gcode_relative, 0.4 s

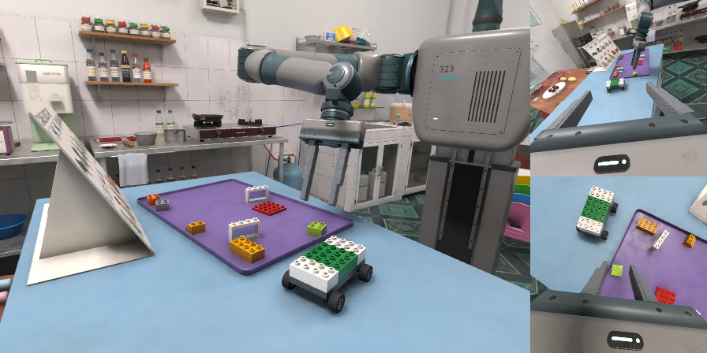R 575 -143 927, 41 10 -90, 23 -97 0, 50. L 562 304 1109, 25 -90 -35, -97 -20 -17, 128. Base. Camera 1102 204 1135, -70 -67 -26, -69 72 1

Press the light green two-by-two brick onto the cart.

T1 G91 G1 X0.4 Y-0.3 Z-29.3 A-0.5 B0.2 C0.0 S50.3
